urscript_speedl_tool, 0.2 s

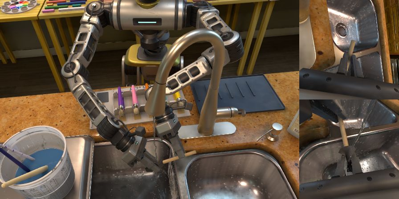R -7 753 429, 73 59 -35, -16 -34 -93, 14. L 76 692 440, 39 67 -63, -28 -57 -78, 10. Base. Camera 1626, -3 71 71, 100 4 0

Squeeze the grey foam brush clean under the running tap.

speedl(in_tool([0.000, 0.000, 0.000, 0.00, 0.00, 0.00]), a=5) # right
rq_move(230) # right
speedl(in_tool([0.000, 0.000, 0.000, 0.00, 0.00, 0.00]), a=5) # left
rq_move(255) # left
set_base([0.000, 0.000, 0.00])
